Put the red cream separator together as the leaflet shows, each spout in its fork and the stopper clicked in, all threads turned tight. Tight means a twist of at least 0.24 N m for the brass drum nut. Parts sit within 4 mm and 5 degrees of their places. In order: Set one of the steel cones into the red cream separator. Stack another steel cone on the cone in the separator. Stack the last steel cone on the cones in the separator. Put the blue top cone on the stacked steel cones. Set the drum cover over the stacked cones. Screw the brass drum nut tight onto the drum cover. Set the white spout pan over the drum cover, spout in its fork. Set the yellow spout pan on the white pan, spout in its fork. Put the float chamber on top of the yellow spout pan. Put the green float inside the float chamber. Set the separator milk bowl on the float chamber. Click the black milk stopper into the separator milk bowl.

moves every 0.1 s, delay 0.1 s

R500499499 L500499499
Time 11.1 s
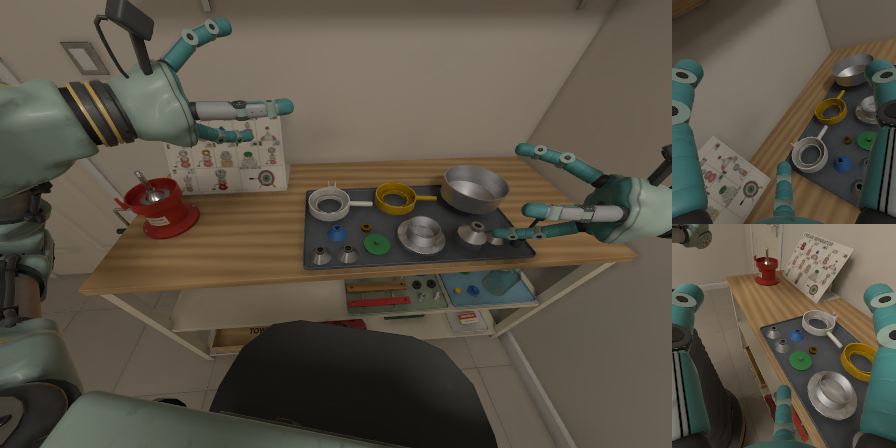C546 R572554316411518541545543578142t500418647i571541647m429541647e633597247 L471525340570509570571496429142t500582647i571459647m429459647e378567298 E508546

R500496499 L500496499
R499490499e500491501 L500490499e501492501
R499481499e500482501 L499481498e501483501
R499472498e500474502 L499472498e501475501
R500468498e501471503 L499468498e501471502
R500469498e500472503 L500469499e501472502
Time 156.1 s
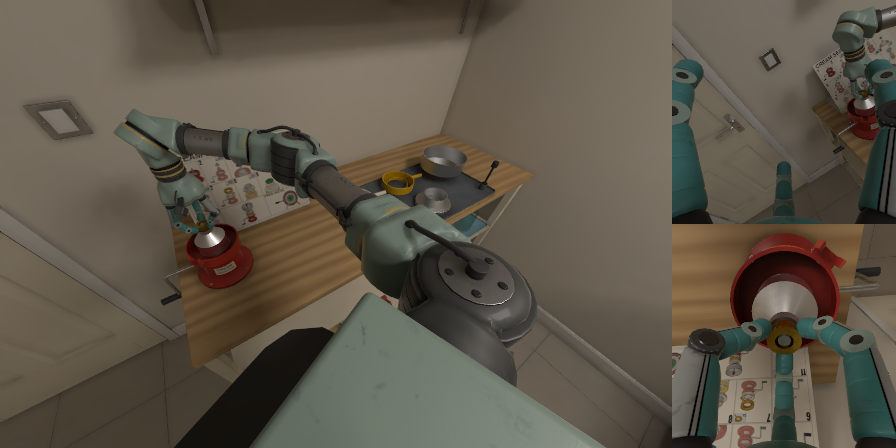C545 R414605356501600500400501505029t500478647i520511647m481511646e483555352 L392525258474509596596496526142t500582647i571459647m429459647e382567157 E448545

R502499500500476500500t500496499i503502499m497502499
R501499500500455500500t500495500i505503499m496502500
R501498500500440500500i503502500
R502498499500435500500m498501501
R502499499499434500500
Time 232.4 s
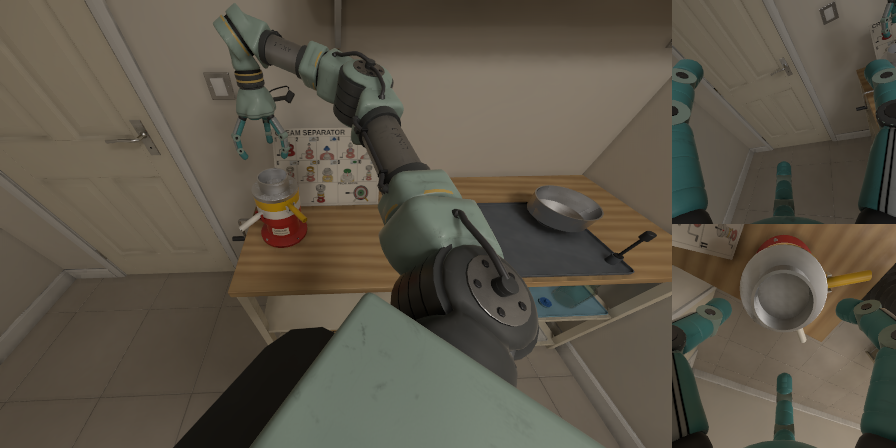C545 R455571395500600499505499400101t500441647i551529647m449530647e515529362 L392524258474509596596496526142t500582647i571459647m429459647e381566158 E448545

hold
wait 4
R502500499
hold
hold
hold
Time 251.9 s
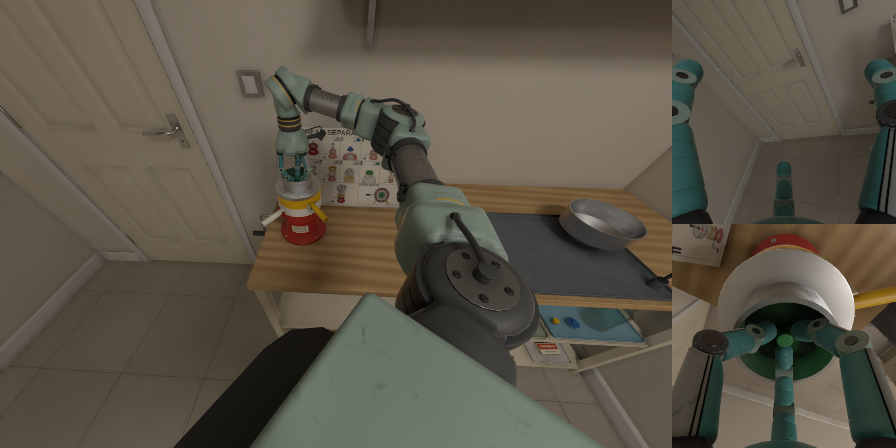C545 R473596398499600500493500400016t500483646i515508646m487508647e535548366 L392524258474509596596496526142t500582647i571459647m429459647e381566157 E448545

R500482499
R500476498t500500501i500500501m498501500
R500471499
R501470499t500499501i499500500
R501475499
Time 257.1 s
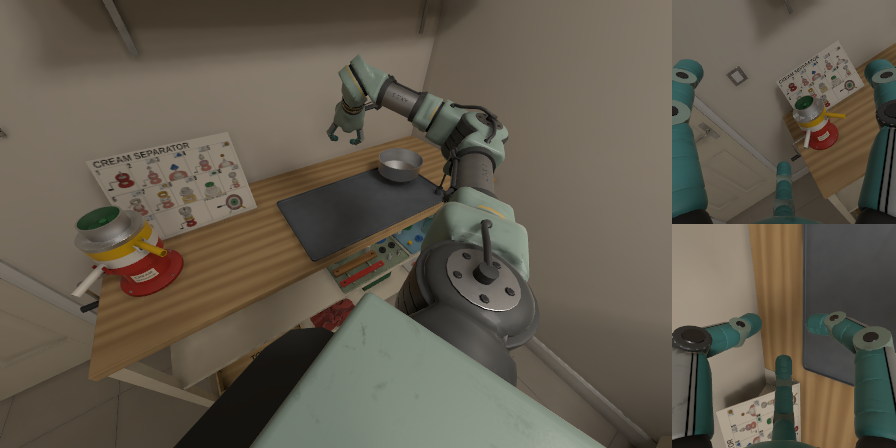C545 R511578433491579561485559421046t500469647i527516647m473515647e571549358 L392524258474509596596497526142t500582647i571459647m429459647e381566157 E448545

hold
hold
R507499500
R515501502500501499500
R530504506499502497500
R541509510499503496500
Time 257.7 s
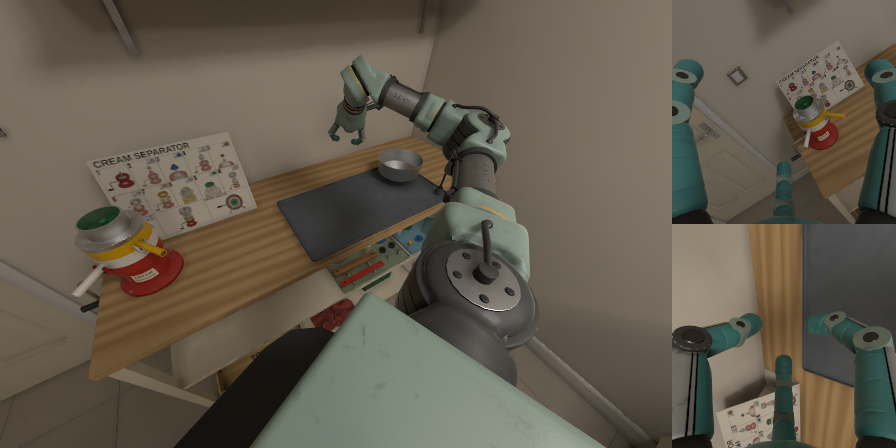C545 R515579434493579561485559421046t500469647i527516647m473515647e574550357 L392524258474509596596496526142t500582647i571459647m429459647e381566158 E448545

R553515516498504496500
R560520520497504495500
R563525522496504495500
R562529524495504495500
R560533524495504496500
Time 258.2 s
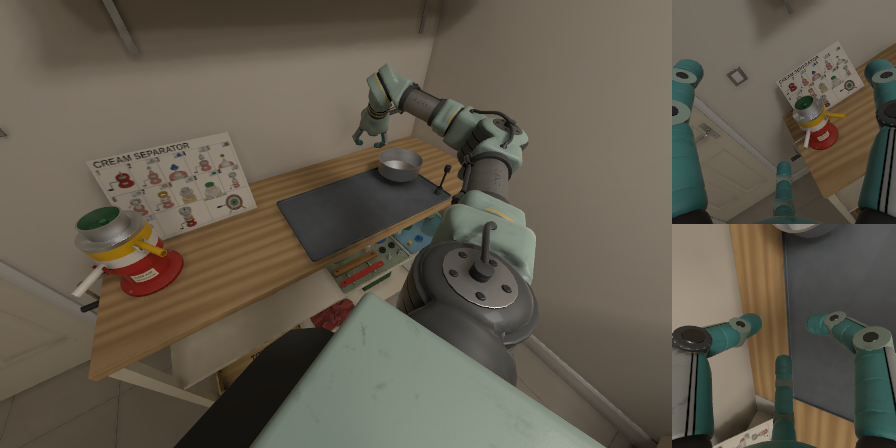C545 R537588441501582557485557419046t500469647i527516647m473515647e580551353 L392524258474509596596497526142t500582647i571459647m429459647e381566158 E448545

R558535525494504497500
R556537524494504497500
R553538523494503497500
R546535519495502498500
R536531515497502499500
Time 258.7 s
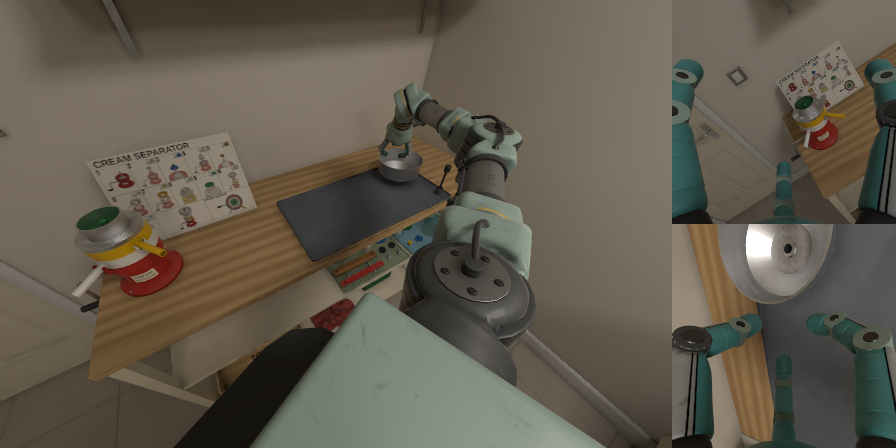C545 R564606453508587548483549414046t500469647i527516647m473515647e575553356 L392524258474509596596497526142t500582647i571459647m429459647e381566157 E448545

R524523509498502499500
R514516504
hold
R502502499
hold
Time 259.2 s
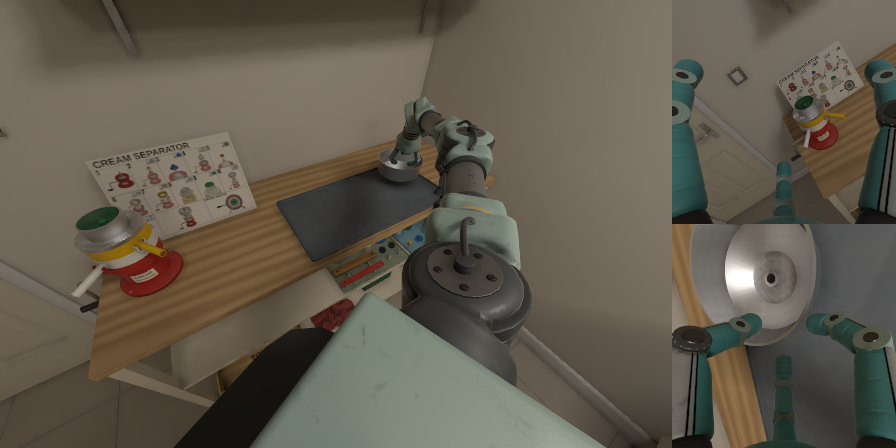C545 R571613456510588546482547414046t500469647i527516647m473515647e569556358 L392524258474509596596496526142t500582647i571459647m429459647e381566157 E448545

hold
hold
R500499499
R500500499
R501502500
R501504501
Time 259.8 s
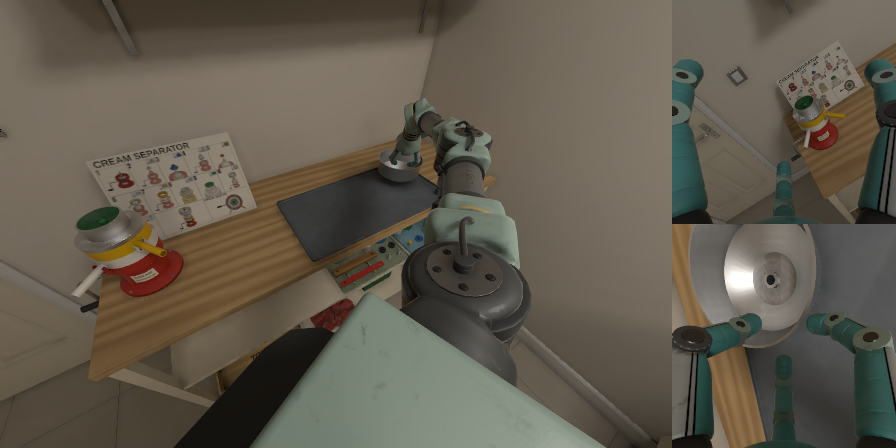C545 R571614456510588546482547414046t500469647i527516647m473515647e568556359 L392524258474509596596497526142t500582647i571459647m429459647e381566157 E448545

R501511502
R501518501
R501526500500501500500
R501531499
R501531499
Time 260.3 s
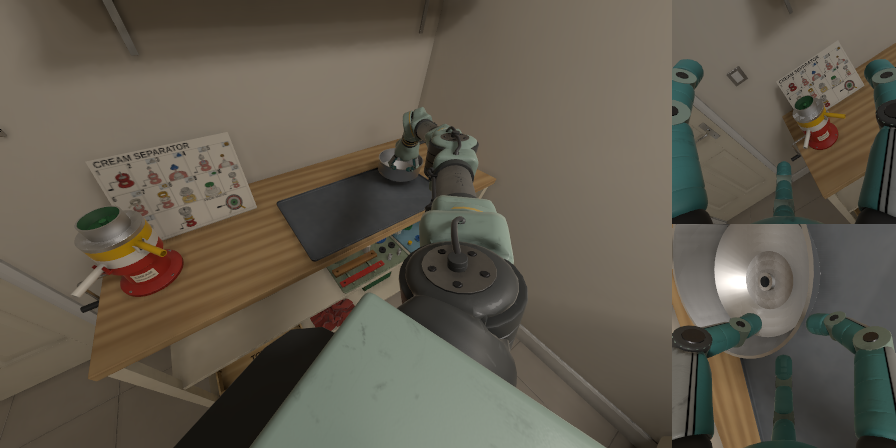C545 R572623458510588546481547414046t500469647i527516647m473515647e563561361 L392524258474509596596497526142t500582647i571459647m429459647e381566157 E448545

R500527498
R500518498
R500511497
hold
hold
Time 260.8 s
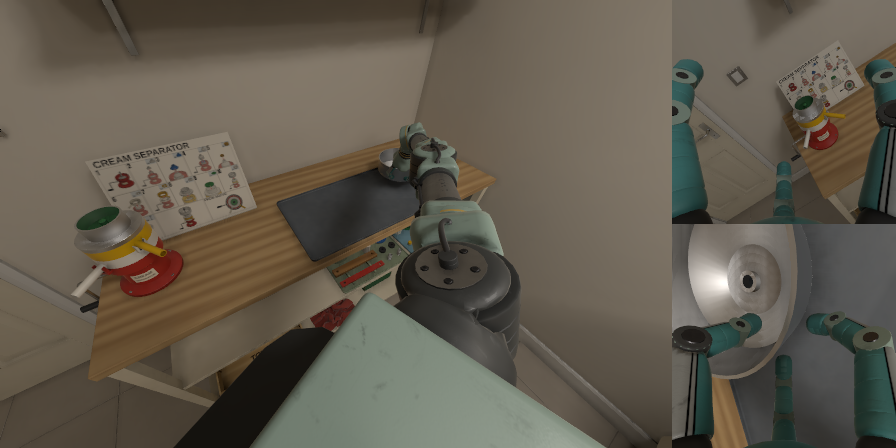C545 R572632458510588546481547414046t500469647i527516647m473515647e557567362 L392524258474509596596496526142t500582647i571459647m429459647e381566157 E448545

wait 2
R500498498
Rt500509503i491495500m508495500
Rt500518497
Rt500520495
Rt500522491
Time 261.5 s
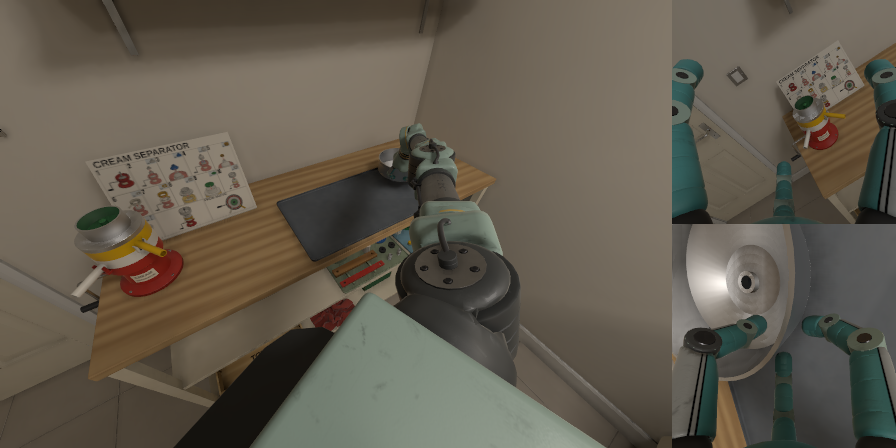C545 R572632458510588546481547414027t500482646i520512647m480511647e557567362 L392524258474509596596497526142t500582647i571459647m429459647e381566157 E448545

Rt500519493i499499500
Rt500517493
Rt500516494m502498499
Rt500517492i500495499m502495497
Rt500517490i500491498m503491496
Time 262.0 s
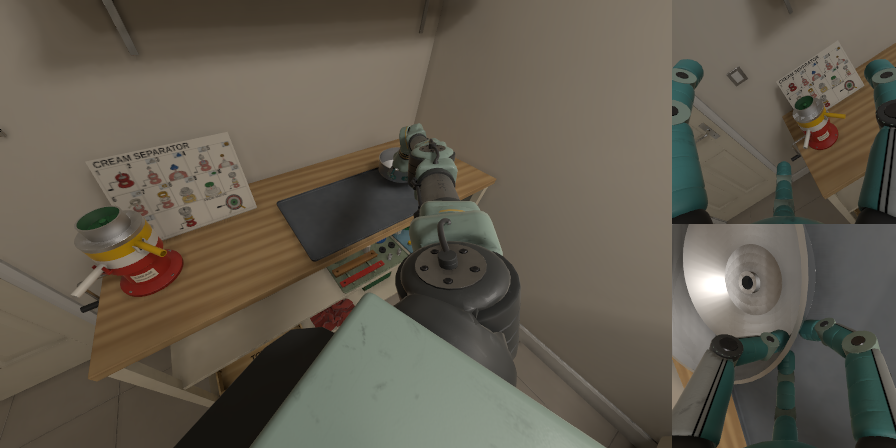C545 R572632458510588546481547414016t500499643i518515647m481515648e557567362 L392524258474509596596497526142t500582647i571459647m429459647e381566157 E448545

Ri499487498m504486495
Ri498483497m505482494
Ri496482496m508480494
hold
hold
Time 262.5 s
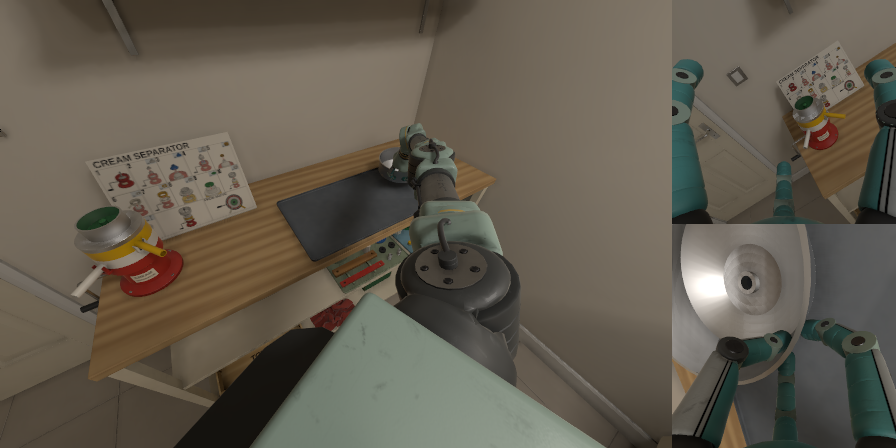C545 R572632457510589545481546413016t500499644i519514648m481514647e556567362 L392524258474509596596497526142t500582647i571459647m429459647e381566157 E448545

hold
hold
R500496499
hold
hold
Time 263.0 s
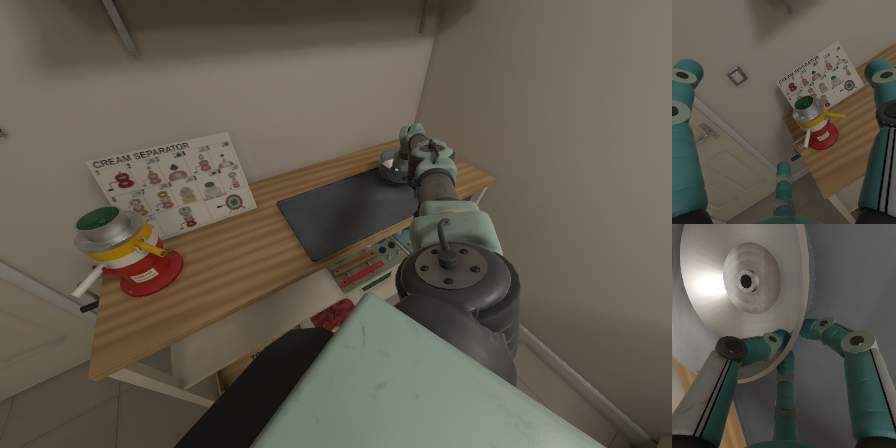C545 R572632458510589545481546413015t500498644i519513648m481513647e556567362 L392524258474509596596497526142t500582647i571459647m429459647e381566157 E448545

hold
R501497498
hold
R500496498
R499492498
R496486498501499500500
R488478496501498500500
